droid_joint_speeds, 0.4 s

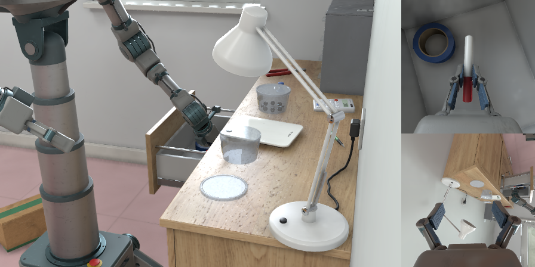R joints -31 36 46 123 87 -79 117, 318 -426 458, 57 48 -67, -76 62 -20, 96. L joints 8 29 -40 64 -7 -63 112, 364 426 58, 19 55 -82, 94 -34 -1, 17. Torso joints 476. Camera 833 -1141 848, -29 86 -41, 95 31 -2

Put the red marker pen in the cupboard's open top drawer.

[0.00, 0.00, 0.00, 0.00, 0.00, 0.00, 0.00, 0.00, 0.12, -0.18, -0.03, -0.48, -0.12, 0.25, 0.07, 0.88, 0.000]
